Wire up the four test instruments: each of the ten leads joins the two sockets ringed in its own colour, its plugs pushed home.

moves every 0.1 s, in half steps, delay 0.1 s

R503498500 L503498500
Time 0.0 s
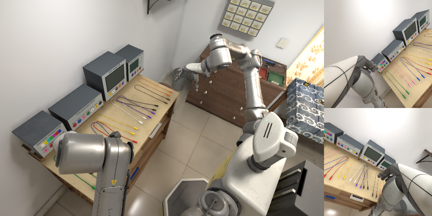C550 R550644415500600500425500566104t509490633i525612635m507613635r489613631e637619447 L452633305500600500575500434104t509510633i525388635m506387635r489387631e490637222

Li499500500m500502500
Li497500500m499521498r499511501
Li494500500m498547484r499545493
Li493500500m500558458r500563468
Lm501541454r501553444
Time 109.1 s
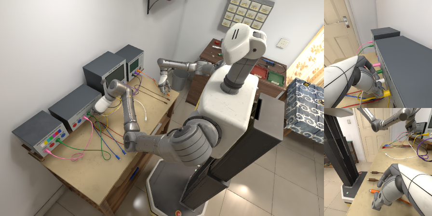C550 R544744498552578464442501418007t517534622i518567624m507547580r489543571e596673494 L422717415460589523541495591000t518457623i519437624m507452568r489453560e491691352

R500512494 L487502502t506463474
L490502499t506462474
R499502499 L494502497t506463475
Lt506463475
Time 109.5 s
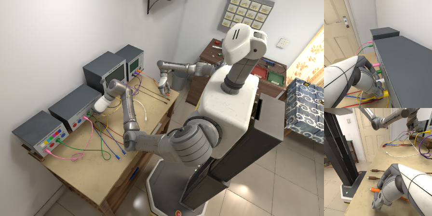C550 R544747497552578464442501418007t517534622i518567624m507547580r489543571e595674493 L421717415460589523541495591000t518457623i519437624m507452568r489453560e491691352

Lt506463474
Lt506463474
Lt506463474
Rt500501500i500499500 L494502497t504470482i506530480
R500498497t501504500i501495500 L496502496t501489496i502511495
R501500496 L498502496t500501500i500499500
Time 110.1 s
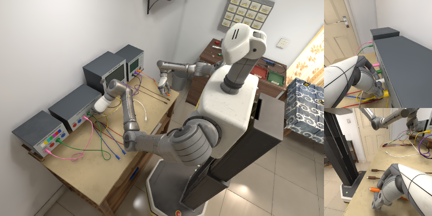C550 R544747497552578464442501418006t517534622i518567624m507547580r489543571e595674493 L421717415460589523541495591000t518458623i519437624m507452568r489453560e491691352

Rt501504500i501495500 L498502496
Rt500504500i500495500
Rt499500500i500499500 Lt500501500i500498500
R503496497t500504498i500496497m500500499r500500499 Lt499503500i499496500
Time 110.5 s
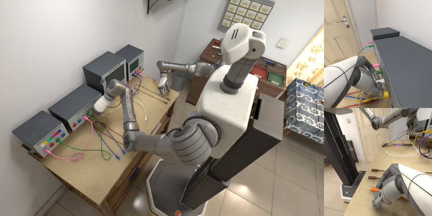C550 R544747497552578464442501418000t518538622i519562624m507547580r489543571e595674493 L421717415459588523540495591000t518459623i519436623m507452568r489453560e491691352

R501488496t501508497i502492495m500500496r500500497 L503494494t499508499i499493500m500501504r500501503
R497474497503506500500t501511496i502489494 L508484491500502500500t499509500i499493501m500501506r500503506
R481444493507528501500t501510497i502490496m500500497r500500497 L522464480500516500500t499506500i499494501m500500506r500503507
R467418488510554504500t500510497m500500497r500500497 L540450467501534499500t500501500i500501500m500500507r500502507
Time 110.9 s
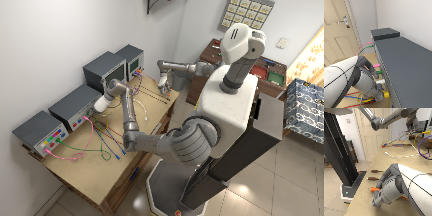C550 R543744497551578464439503421000t518539621i519561623m507547576r489543569e600672494 L422715414460589523542495591009t517467622i518430624m507453573r489455565e491692349

R453412480516574504500t501511497m500500497r500500497 L551454455501556499500t500498500i500503500m500500506e495536407
R441422474523584502500t501511496i501490495m500500497r500500497 L551470449501572496500i500504500r500500503e490536380
R436438472525586497500t501512496i501489495m500500497r500501497 L548486447500586492500m500500502e485526362
R433450472525586494500t501511496m500500497r500501497 L545494444498596490500e482514350
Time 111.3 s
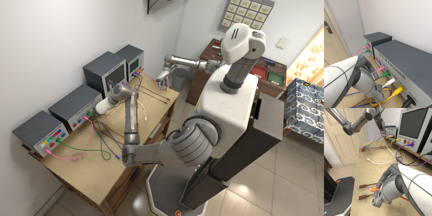C550 R531728493528585455408510462000t518540622i519561623m507547573r489544565e620666495 L433707406475589538576493565007t517466622i518432624m507453579r489456571e490700325

R437460470520580494500t501511496m500500497r500501497 L544500445496602490500i500501500e478496346
R441466472517576494500t501512495m500500497 L543506447496606490500e474478348
R441470472513578495500t501512495m500501498r500501498e499548469 L540510450496606493500e468458354
R438474469508582497500t501512495m500501498e478578454 L538514451497604494500e461442364
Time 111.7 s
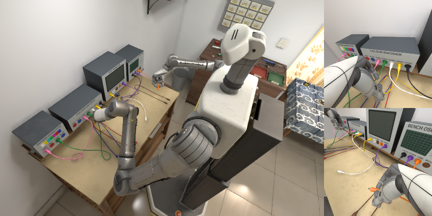C550 R518720488509590457404518520000t518539622i519560623m507547569r489545561e625669491 L443708396511591540599489498006t517465622i518433624m507453580r489456571e485696294

R434474468506590500500t501512495r500502499e456602436 L537516452500604494500e458428379
R430476466504596507500t501512496 L534520453504604496500e457420398
R427480464505600515500t501512496 L531522453507602496500e454416420
R424484461506600520500t501512495 L530524454510602493500e451418447
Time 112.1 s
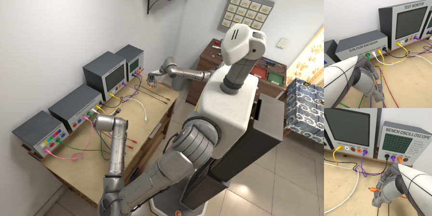C550 R503715482480591464435516575000t518540622i519560624m507548567r489547560e614691475 L452712385536591520571486431006t517465622i518433624m507453580r489456571e476681273

R421486458510600524500t501512495 L529528455511598491500e450432480
R417492457515598525500t501512495 L527532460511594488500e455452510
R413496455519594524500t501512495 L527536460510596484500e457474539
R407500455522588518500t501512495 L529542461509600481500
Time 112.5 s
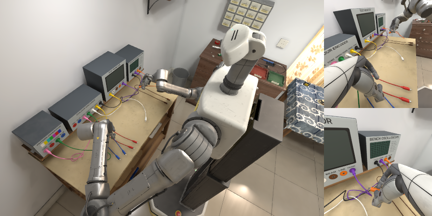C550 R485713475449586496498504600000t518540622i519561624m507548567r489547560e587708449 L459719375547588495509490401006t517465622i518433624m507453580r489456571e467670273

R406504463519578512500t501512495e341494406 L530552463507600481500
R409508474516564507500t501512495e351472430 L529558467502596483500
R419512489510540504500t501512495e386466460 L525566474500586486500
R435514502504518501500t500512495 L519568483497572489500
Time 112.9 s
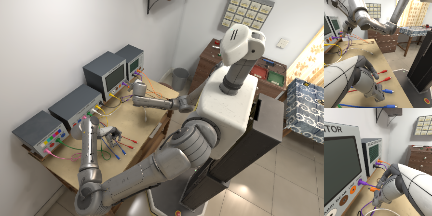C550 R465715470451580533548493588000t518540622i519561624m507548567r489547560e558704433 L465730366544583465442497419006t517465622i518433624m507453580r489456571e462672290

R462508508t500512495 L513548493497542494500
R483504506t500512495 L507524498497516500500
Rt500512495 L504508498
Rt500512495
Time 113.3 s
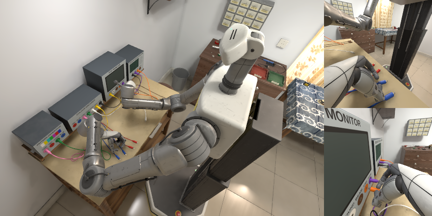C550 R458717472452580536552493585000t518540622i519561624m507548567r489547560e552702433 L466739364537581454423498436006t517465622i518433624m507453580r489456571e462675298

Rt500512495
Rt500512495
Rt500512495
Rt500512495
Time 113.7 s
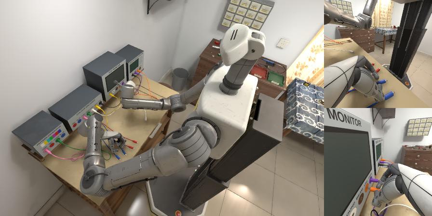C550 R458717472452580536551493586000t518540622i519561624m507548567r489547560e553702433 L466740364536581454423498436006t517465622i518433624m507453580r489456571e462675298

R503498503t500512495 L503498503
R504498504t500512495 L504498504
Rt500512495
Rt500512495
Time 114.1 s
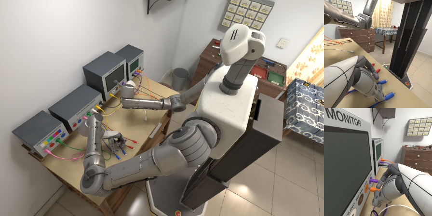C550 R458717472452580536551493586000t518540622i519561624m507548567r489547560e553702433 L467740364536581454423498436006t517465622i518433624m507453580r489456571e462675299

Rt500512495
Rt500512495
R501498501t500512495i502490495
R499498504499498499500t500512495
R496498504498498496500t500512495
R496498504t500512495
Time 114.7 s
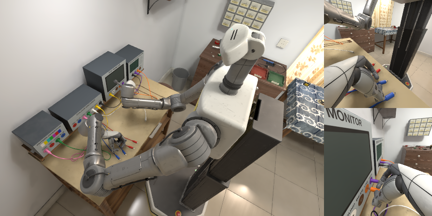C550 R457717473453581535550492586000t518540622i519561624m507548567r489547560e552702434 L467740364536581454423498436006t517465622i518433624m507453580r489456571e462675299

R494498503t500512495
R496498504t500512495
R497498503t500512495
Rt500512495
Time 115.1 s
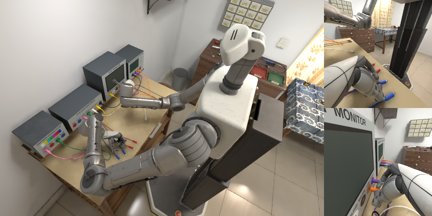C550 R456717473453581535550492586000t518540622i519561624m507548567r489547560e551701434 L467740364536581454423498436006t517465622i518433624m507453580r489456571e462675299

Rt500512495
Rt500512495
Rt500512495
R499498501t501520490i504482489m500500502r500499501 L503500500
R497498503t503532482i506471479 L507504501
R496500504t505538476i509467472m500500501 L514510500
